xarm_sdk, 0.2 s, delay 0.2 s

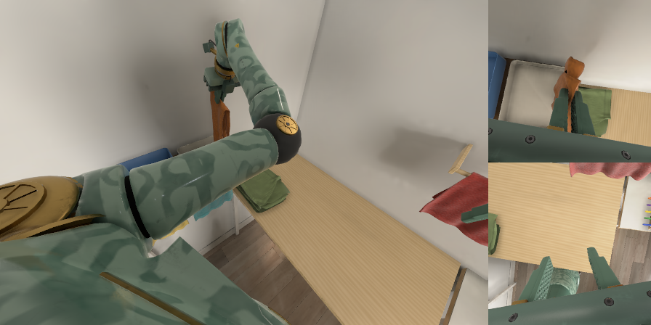R 497 -281 1324, 30 0 -95, 1 -100 0, 51. L 515 451 1412, 19 47 -86, 91 -41 -2, 7. Base. Head 34 43. Camera 82 47 1645, 60 41 -68, 57 -83 0
right.set_servo_cartesian([496.7, -280.8, 1324.1, 179.9, -17.5, 0.9])
right.set_gripper_position(392)
left.set_servo_cartesian([515.1, 451.4, 1411.9, -178.7, -30.7, 65.1])
left.set_gripper_position(51)
base.move(0.0, 0.0, 0.0)
head.move(34.4, 43.0)

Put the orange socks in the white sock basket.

right.set_servo_cartesian([496.8, -280.9, 1324.0, 179.9, -17.5, 0.9])
left.set_servo_cartesian([508.4, 454.0, 1407.6, -178.7, -31.2, 68.3])
left.set_gripper_position(35)
base.move(0.0, -0.1, 0.0)
head.move(34.3, 43.0)
